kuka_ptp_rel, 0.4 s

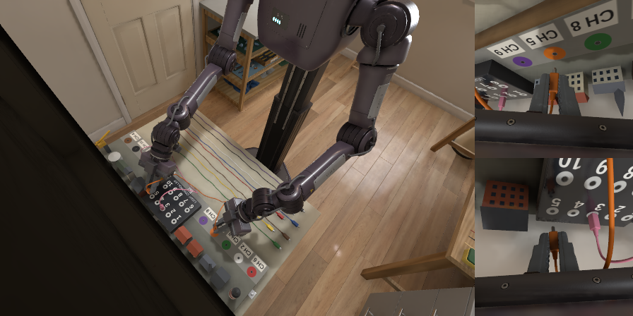R joints 20 -3 -17 62 -3 -42 4, 661 -57 921, 61 19 -77, -30 95 -1, 11. L joints 9 23 -15 75 -35 -29 21, 579 200 893, 55 -32 -77, 51 86 0, 11. Torso joints 924. Base. Camera 738 342 1661, -45 -32 -84, -70 71 10

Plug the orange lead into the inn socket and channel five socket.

R: PTP_REL {A1 0.75, A2 -0.23, A3 -0.05, A4 -3.76, A5 0.18, A6 2.97, A7 -0.17}
R: GRIP(0.0)
L: PTP_REL {A1 0.59, A2 -0.76, A3 -1.09, A4 -3.35, A5 1.93, A6 1.99, A7 -1.98}
L: GRIP(0.0)
